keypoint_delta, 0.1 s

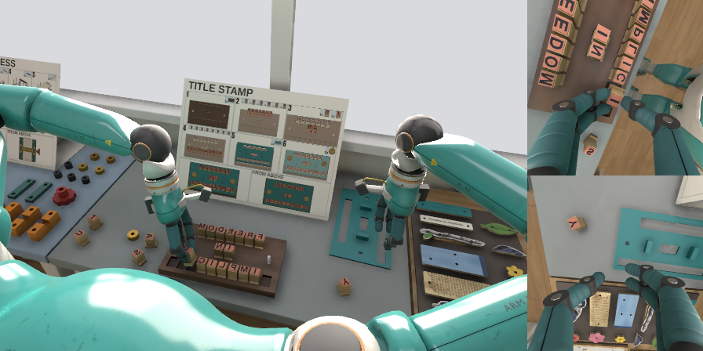R 258 547 495, 0 100 0, 10 0 99, 28, tips 0 -23 145, 12 22 147, -12 22 147. L -154 581 477, 18 96 -22, 8 -24 -97, 13, tips 0 16 145, 12 -15 146, -12 -14 146. Base. Camera 1451, 1 63 78, 100 -1 0

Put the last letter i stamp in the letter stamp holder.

R500500500t500500500i500500500m500500500 L499506501501500503502498495t500498499i500502499m500500500 B500500500
